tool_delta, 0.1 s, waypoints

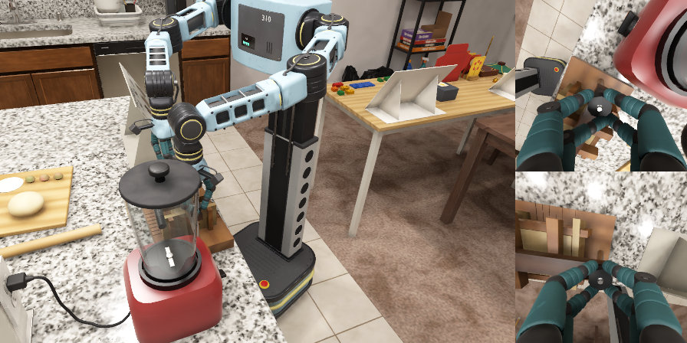R -229 570 894, 1 100 1, -58 0 81, 5, tips 19 -12 131, 19 9 131, -19 11 130, -19 -11 131. L -128 570 685, 1 100 1, -59 1 -81, 12, tips 21 11 128, 19 -17 130, -19 2 123, -19 12 129. Base. Camera 729, 3 56 83, 100 -5 0

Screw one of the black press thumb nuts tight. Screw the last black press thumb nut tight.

R500500500500500501495t499504499i500497499m500496498r500505498 L504500499499500499518t498511503i500493500m500467509r500509501 B500500500
